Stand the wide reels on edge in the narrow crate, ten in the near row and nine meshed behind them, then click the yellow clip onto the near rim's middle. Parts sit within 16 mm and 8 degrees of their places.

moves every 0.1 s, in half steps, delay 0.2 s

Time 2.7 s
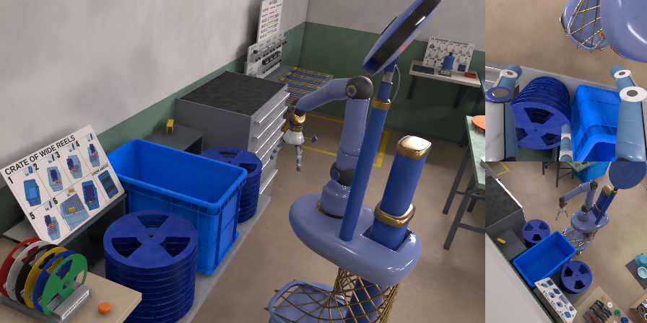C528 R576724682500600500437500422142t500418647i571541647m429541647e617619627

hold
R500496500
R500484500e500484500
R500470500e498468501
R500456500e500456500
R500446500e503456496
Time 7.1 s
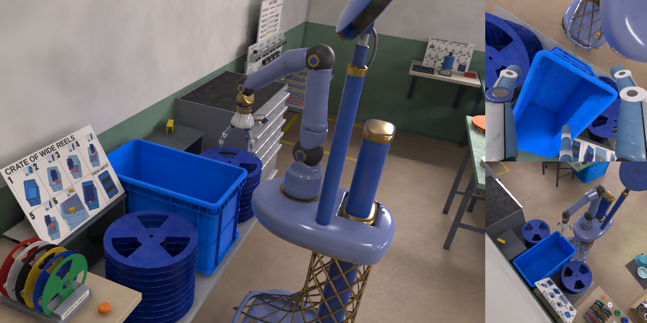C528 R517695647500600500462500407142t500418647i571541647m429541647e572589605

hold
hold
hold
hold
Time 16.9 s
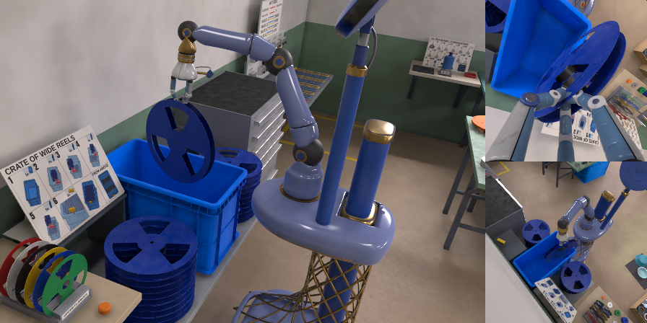C528 R459647628496599490464489407000t500492645i500504643m495502645e541600623

Rm539480455
hold
hold
hold
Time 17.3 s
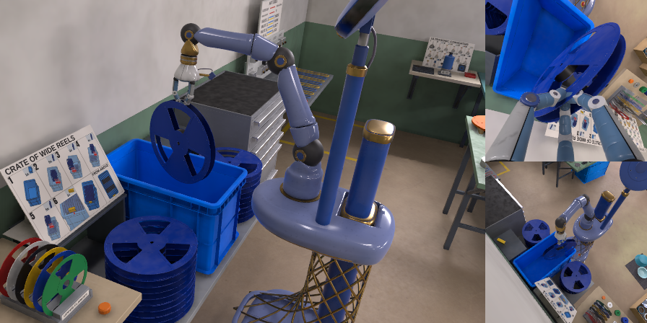C528 R461649631496599489464488408000t500492645i500505643m494501646e543599624

R498498484m540480454
R493496466i468476460
R489496446m540480454
R484494431
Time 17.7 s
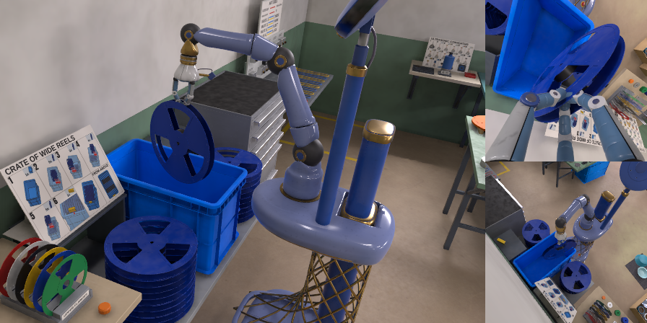C528 R460649630496599489464488408000t500492645i500505643m493501646e543599624

R481494413
R477494397498500501500
R475492387
R475492387
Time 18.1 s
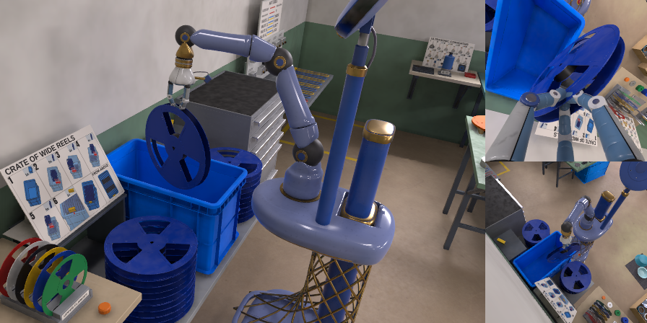C528 R458649619496599490464489408000t500492645i500505643m493501646e540599620

R474498390498500501500
R476510395
R481544417
R488576444496500502500
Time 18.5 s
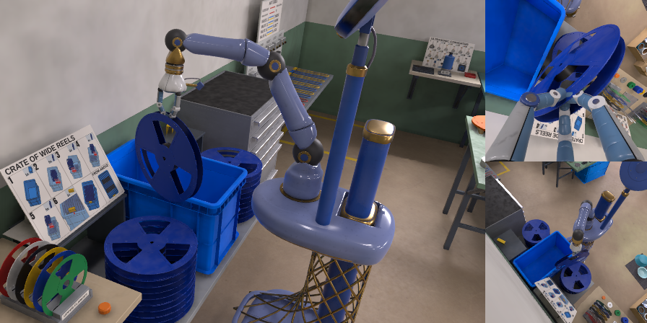C528 R452648593495599489464488408000t500492645i500505643m493501646e533602613

R496588474
R500584494
R503572501
R502558504
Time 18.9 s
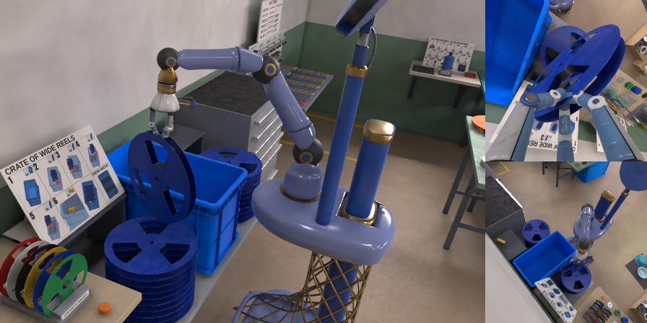C528 R448661579495599488464487408000t500492645i500505643m493501646e529604610

R501544502
R501532502
R503522501
R501512502
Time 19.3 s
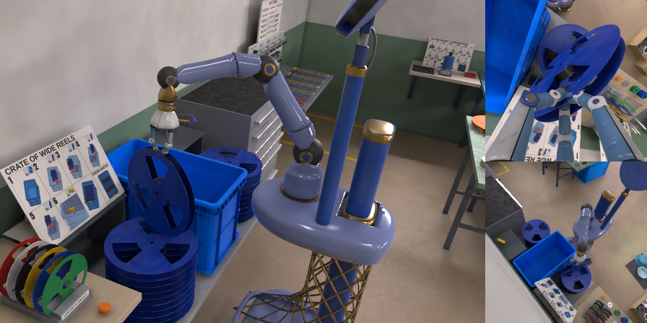C528 R449674579495599488464487408000t500492645i500505643m493501646e529604611

R500506500
hold
hold
Ri469476461
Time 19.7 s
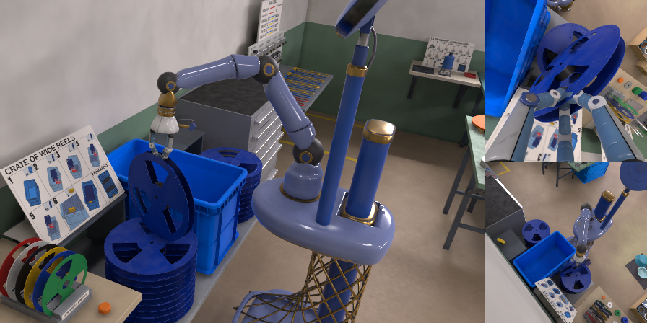C528 R449679580495599488464487408000t500492645i500505643m493501646e528605611

hold
R500500500
R500502500
hold
hold
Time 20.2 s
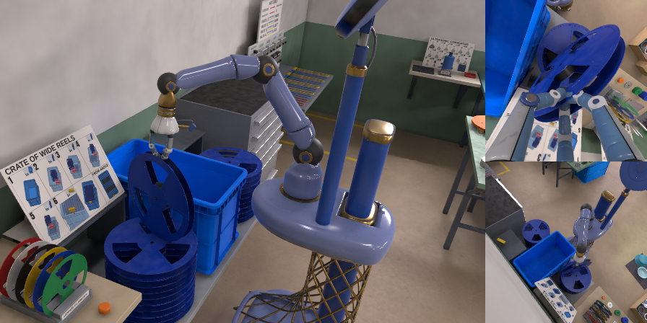C528 R448679579495599488464487408000t500492645i500505643m493501646e528605611

hold
R503502501
R503504501
R500504500
hold
R500504500
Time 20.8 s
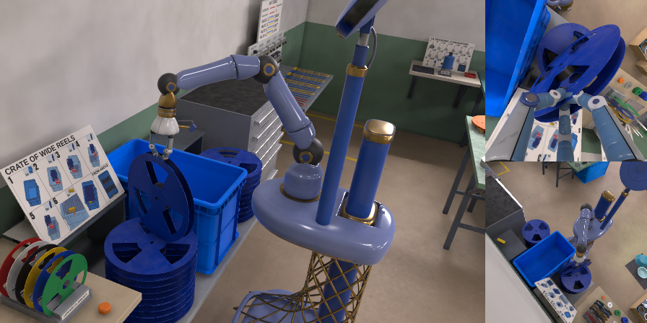C528 R449679580495599488464487408000t500492645i500505643m493501646e529605612

Ri469475461
Rt500527481i474481473m533484468
R500502500t500510495i490492493m513493492
R500500500t500499500i500500501m500500501
Ri501500500m500500499
R500498500t500498500i502500500m499500500
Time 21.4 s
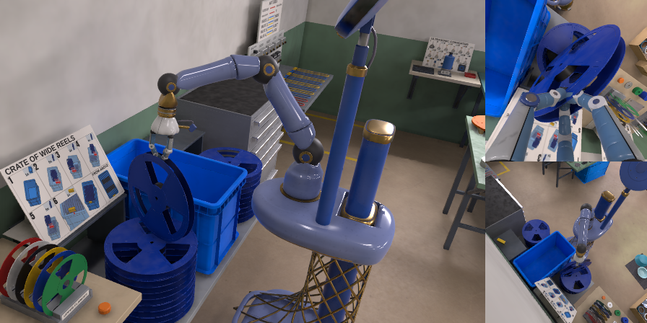C528 R449679580495599488464487408000t500491645i500505643m492501646e528605612

Rt500498499i502500499m499501498
R500498500t500494500i507502500m495504499
Rt500490501i512503502m491508499
Rt500492501i513503502m491509499
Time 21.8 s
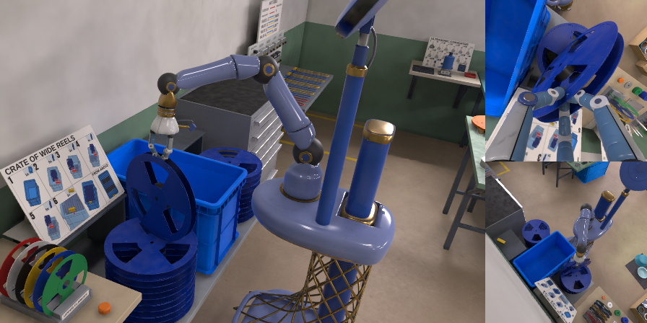C528 R449679580495599488464487408003t500488645i502507644m490502647e528605612

R500498500502500499500t500497501i512502503m492508500
Ri506501501m498503500
Rm501500501
Rm500500501
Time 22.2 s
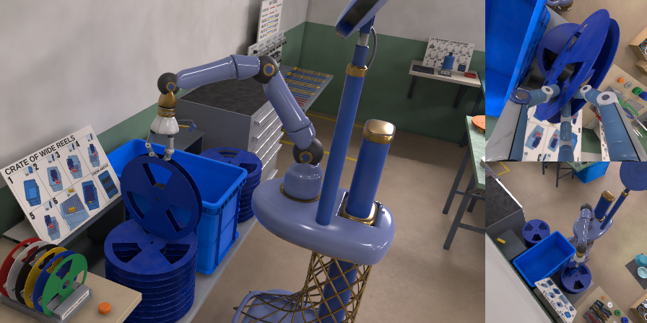C528 R449679580495599488464487408024t500480646i515510646m481511646e528605611

Rt500505500i496497500m503498500
Rm504497500
Rt500505500
Rt500505500i496497500m504498500
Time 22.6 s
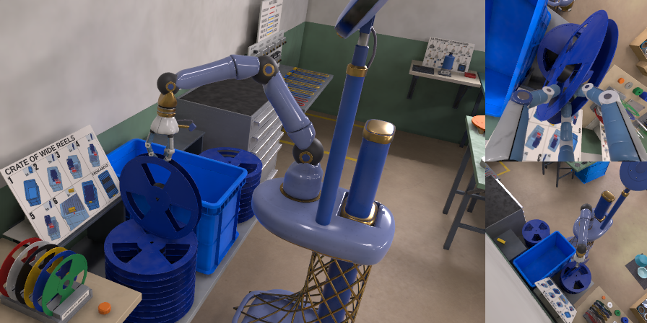C528 R449679579495599489464488408024t500481646i517510646m481511647e528605611

Rt500505500i496498500m504498500
Rt500505500i496498500m504498500
Rt500505500i496497500m504497500
Rt500505500i496497500m504497500
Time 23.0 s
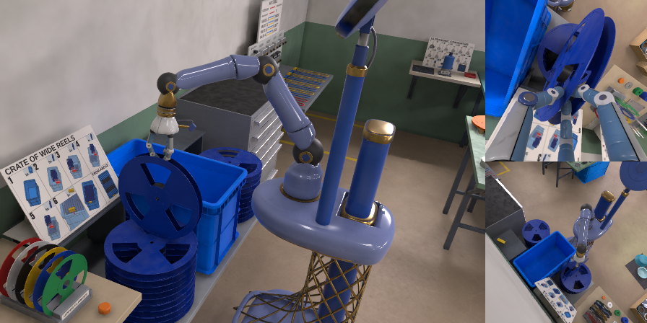C528 R449679579495599489464488408012t500488647i512507647m486508647e528605611

Rt500499500i500499500m504497500
Rt500499499m505497499
Ri501500499m506496499
Rm505496499
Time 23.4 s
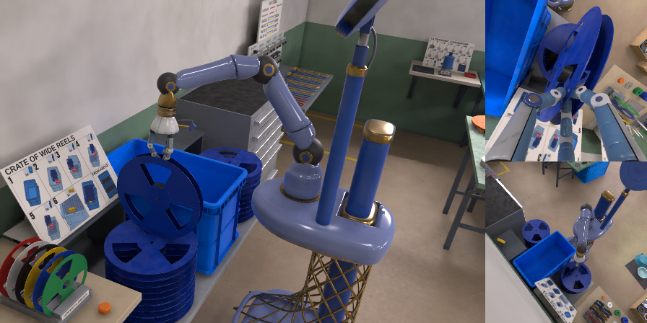C528 R449679580495599489464488408006t500491648i509506648m489507647e528605611

Rt500502499i497498499m502498499
Rt500518490i479487486m519489485
Rt500530479i465479468m532481468
Rt500536470i461476456m538478455
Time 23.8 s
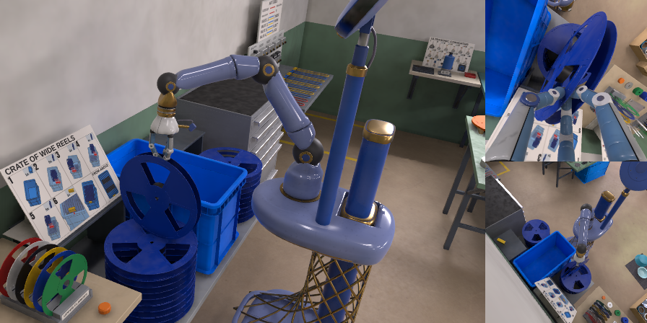C528 R449679579495599489464488408004t500489647i510506647m494504647e528605611

Rt500534471m537478456
Rt500533473
Ri463477457
hold
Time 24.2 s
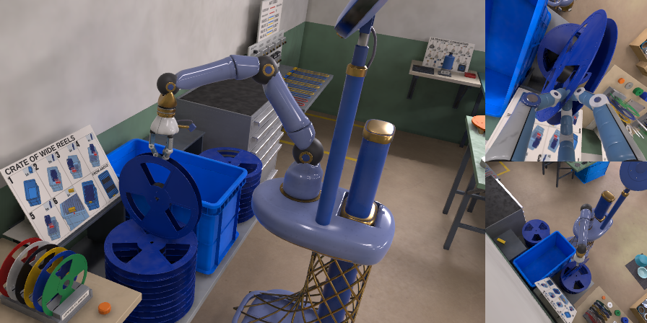C528 R449679580495599489464488408000t500493645i505504645m496504645e528605611

hold
hold
hold
hold
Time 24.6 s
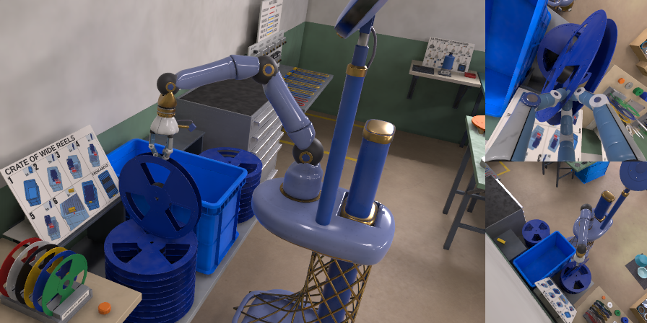C528 R448679579495599489464488408000t500493645i505504645m496504645e528605611

R502496499
hold
hold
hold
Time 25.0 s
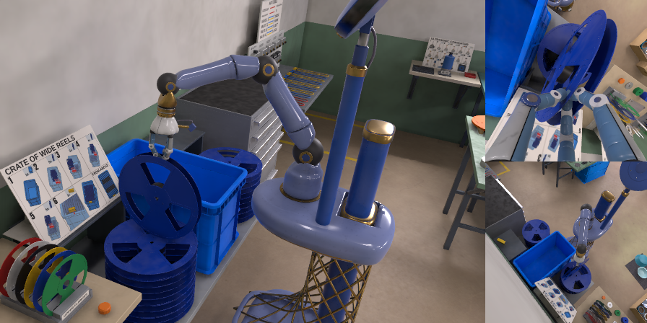C528 R449679579495599489464488408000t500493645i505504645m496504645e528605611

R501484502
R501466502
R500446500
R500430500
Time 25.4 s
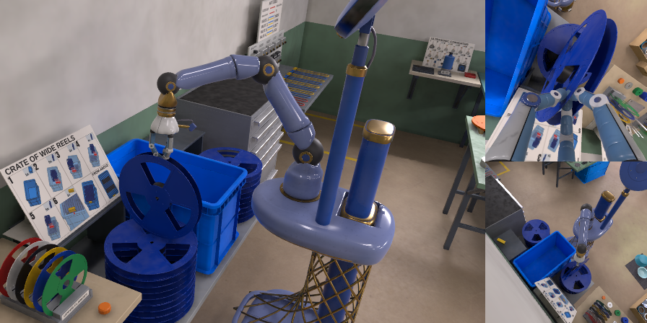C528 R449678579495599489464488408000t500493645i505504645m496504645e528605611

R501410502
R503398507
R507404527
R512422551
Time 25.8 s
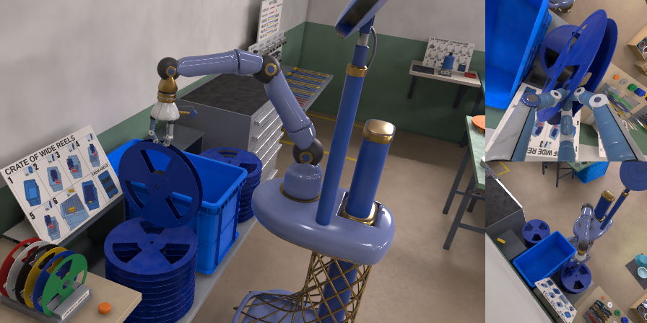C528 R449664580495599489464488408000t500493645i505504645m496504645e530604610

R518452579
R523480599
R525498607
R525502607502500499500
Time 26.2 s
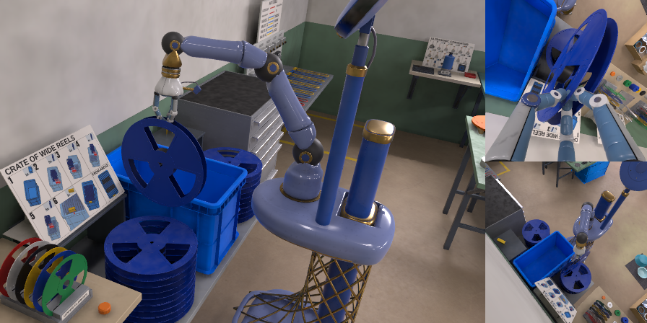C528 R451648590495599488464487408000t500493645i505504645m496504645e532602612

R523504597
R521504589
R519502577
R517500567
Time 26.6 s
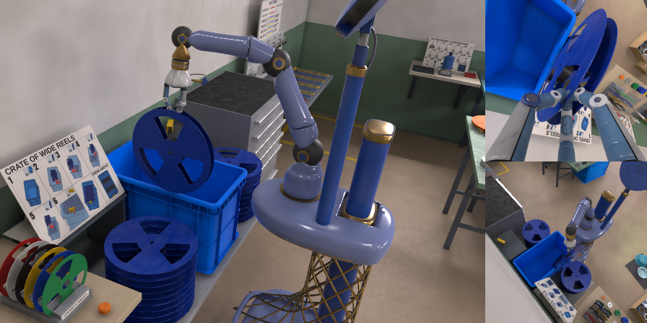C528 R456648611495599489464488408000t500493645i505504645m496504645e539599618

R514500555e507502521
R510500546502500499500e504504520
R507500534
R505500524
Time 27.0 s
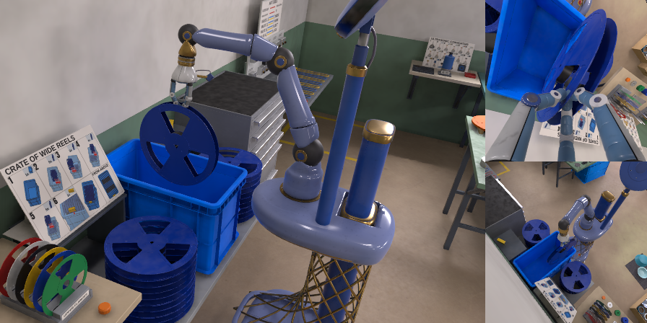C528 R460649626495599489464488408000t500493645i505504645m496504645e542599622

hold
R502498504
hold
hold
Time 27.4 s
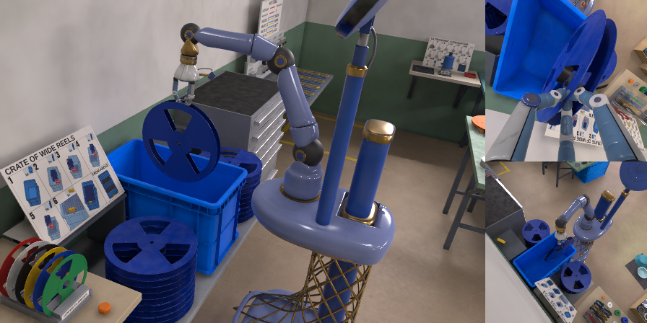C528 R461649631496599489464488408000t500493645i505504645m496504645e543599624

R501512497
R500530496
R501550493500498500500
R502564490500496500500
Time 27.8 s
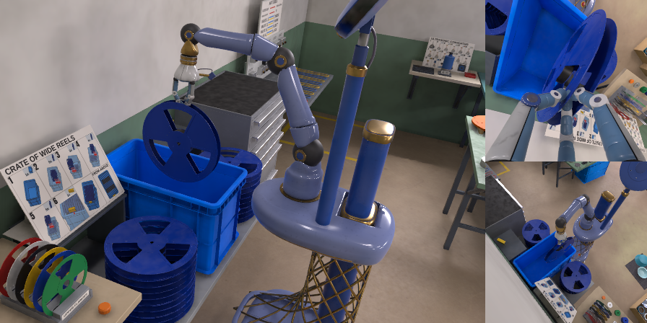C528 R461650631496599490464489408000t500493645i505504645m496504645e543599624

R504584488
R504600488500496500500
R502606488
R502606488
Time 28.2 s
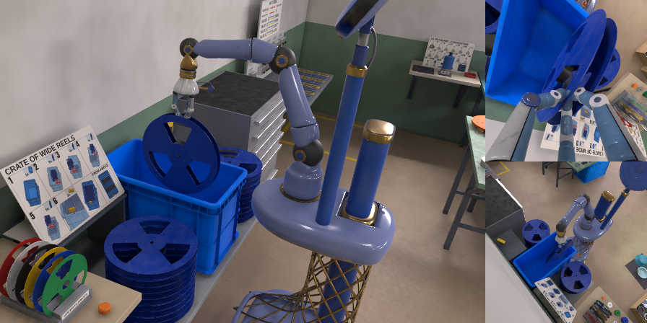C528 R461664629496599490465489407000t500493645i505504645m496504645e544599624

R500604489
R499606487
R500606489
R500606489
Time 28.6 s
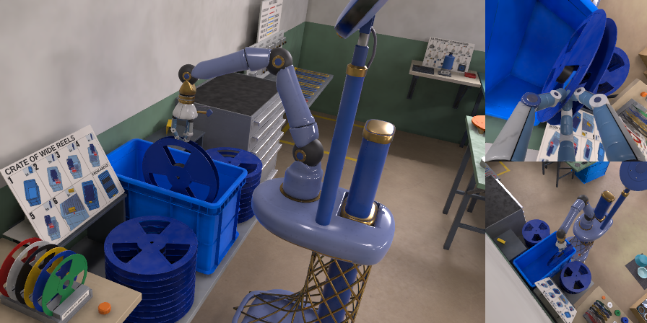C528 R461687627497599489467489406000t500493645i505504645m496504645e541601626

R499606492
R498606490
R498608490
R500604489
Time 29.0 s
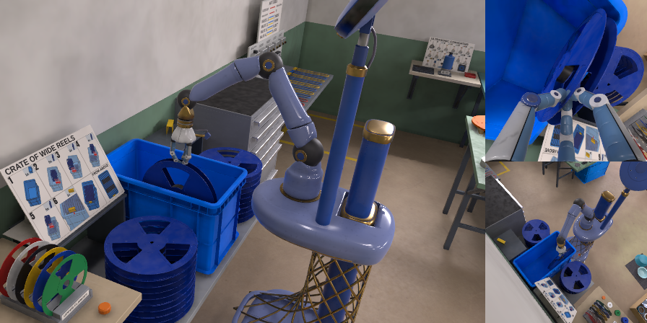C528 R461710624497599489467489406000t500493645i505504645m496504645e533607630

R500582489499500503500
R500560489497500503500
R498542490495500504500
R496532491493500503500
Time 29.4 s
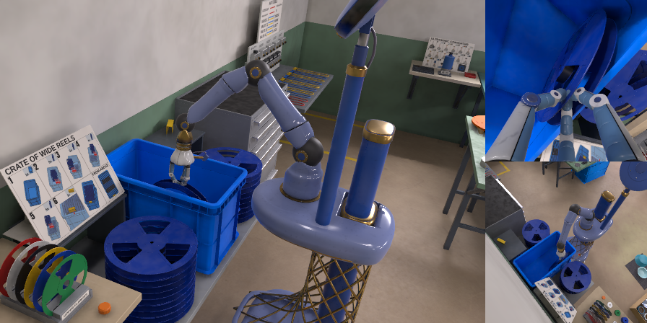C528 R460732622497599489467488406000t500493645i505504645m496504645e523615633

R497526493494500502500
R498520496
R501516497
R500514500
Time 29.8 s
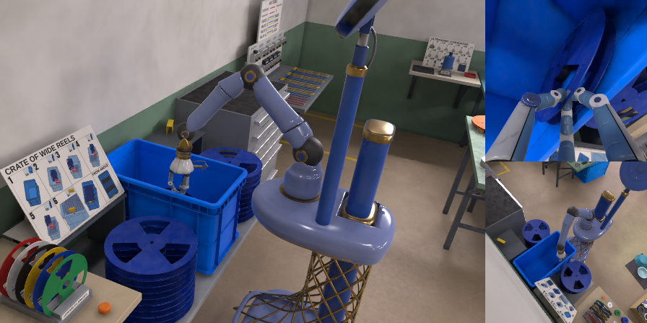C528 R460740620495599485467484407000t500493645i505504645m496504645e520620635

R501508502498500501500
hold
Rm537477456
hold
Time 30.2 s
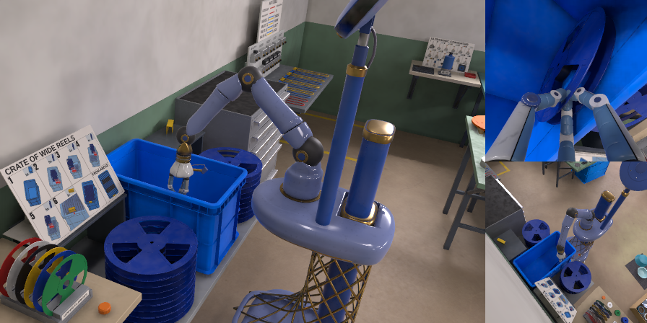C528 R460743620495599485468484407000t500493645i505504645m496504645e519622636

hold
hold
R500500500
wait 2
R499504498t500518489i478486482m522486482
Rt500501500i499500500m501500500
Rt500499500i501500500m499500500
R500500500t500499500i501500500m499500500
R500492500t500498499i501500499m499500499
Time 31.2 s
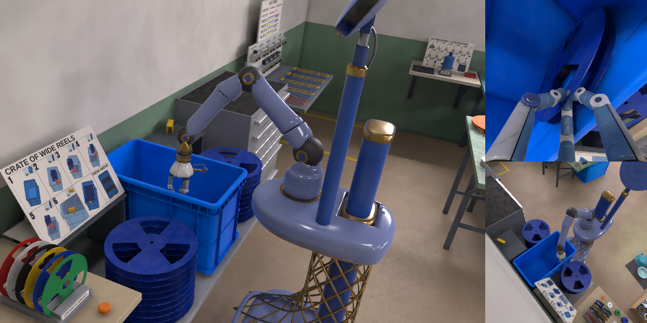C528 R460743620494599484468483407000t500492645i506506646m495505646e519622636

R502474499t500498499i501500499m499500499
R506430498506498500500t500491500i508503500m490505500
R509392496512494497500t500485501i511505501m488506501
R521386483521482493500t500489501m489505501
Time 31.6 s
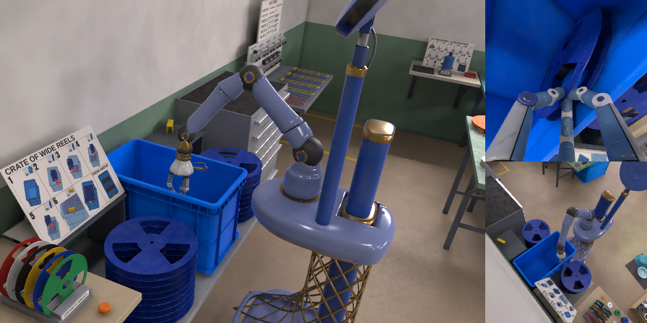C528 R460739620495599485468484407005t500489645i508507645m493506646e520621636

R530406468529470492500t500495501i507503501
R532438441536462494500
R530468421539460495500
R526486405538462497500
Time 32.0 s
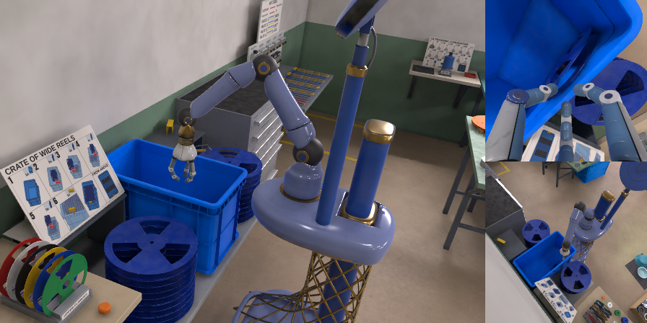C528 R464718616498600501482501402029t500476646i519511647m481511646e529607625

R521492400539462499500
R523496399538462502500
R525496399537460506500
R528498400538462508500
